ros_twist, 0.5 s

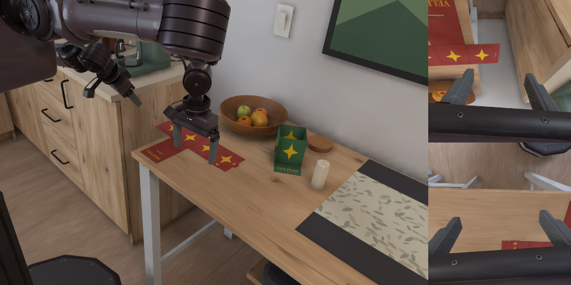R 313 -381 983, 0 0 -100, 5 100 0, 110. L 411 -41 995, 59 4 -80, 15 97 16, 71. Base. Camera -316 -830 1515, 71 44 -55, 56 -82 7

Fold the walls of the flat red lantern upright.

right_twist: {linear: {x: 0.043, y: 0.080, z: -0.007}, angular: {x: 0.01, y: 0.00, z: -0.05}}
right_gripper: {position: 0.110}
left_twist: {linear: {x: 0.038, y: 0.021, z: 0.008}, angular: {x: -0.03, y: -0.12, z: -0.37}}
left_gripper: {position: 0.056}
cmd_vel: {linear: {x: 0.000, y: 0.000}, angular: {z: 0.000}}
